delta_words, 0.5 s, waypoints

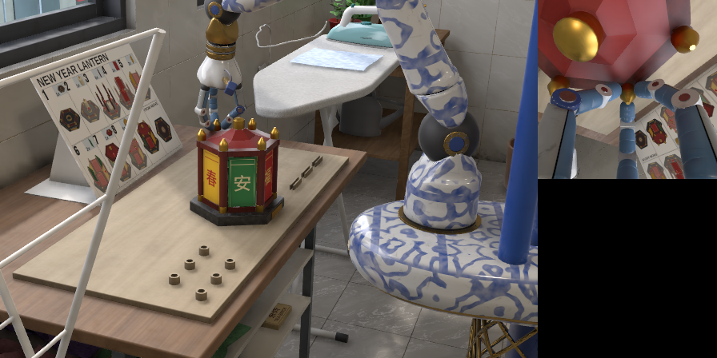R -95 488 1582, -5 99 15, -97 -8 21, 17, tips 0 -16 145, 15 9 146, -14 8 146. Base. Camera 671, 1 36 93, 100 -3 0

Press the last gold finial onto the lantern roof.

R right 5 up 19 near 2 tipaway 0 open 12t500494501i505503501m494504500
